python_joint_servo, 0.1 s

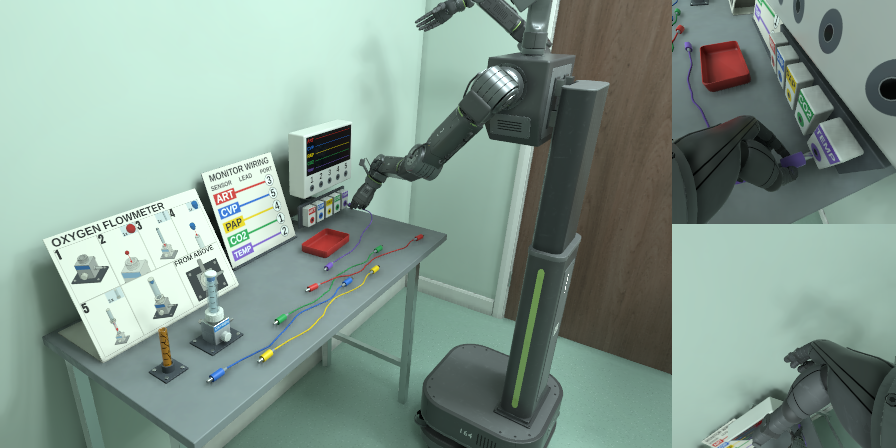R joints 119 67 -78 102 103 -66 107, 523 -225 710, 29 90 -34, 82 -41 -40, 81, tips 13 -10 103, 18 89 104, 3 90 105, -11 90 102, -24 88 86. L joints 36 0 -47 50 -5 -69 156, 607 73 47, 56 -32 -76, 6 -90 42, 4, tips 13 -28 104, 13 -52 105, 5 -38 53, -9 -36 47, -18 -35 43. Torso joints 886. Base. Camera -407 1519 736, 55 -73 -40, -79 -61 1
right.servo_j([2.085, 1.169, -1.359, 1.774, 1.793, -1.156, 1.865])
right.gripper.move(0.081)
right.move_thumb(0.013, -0.010, 0.103)
right.move_index(0.018, 0.089, 0.104)
right.move_middle(0.003, 0.090, 0.105)
right.move_ring(-0.011, 0.090, 0.102)
right.move_little(-0.024, 0.088, 0.086)
left.servo_j([0.623, 0.001, -0.829, 0.868, -0.081, -1.197, 2.715])
left.gripper.move(0.004)
left.move_thumb(0.013, -0.028, 0.104)
left.move_index(0.013, -0.052, 0.105)
left.move_middle(0.005, -0.038, 0.053)
left.move_ring(-0.009, -0.036, 0.047)
left.move_little(-0.018, -0.035, 0.043)
torso.move(0.886)
base.move(0.000, 0.000, 0.000)

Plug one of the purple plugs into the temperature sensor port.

left.servo_j([0.614, 0.006, -0.829, 0.886, -0.084, -1.204, 2.717])
left.gripper.move(0.000)
left.move_thumb(0.015, -0.041, 0.100)
left.move_index(0.015, -0.038, 0.100)
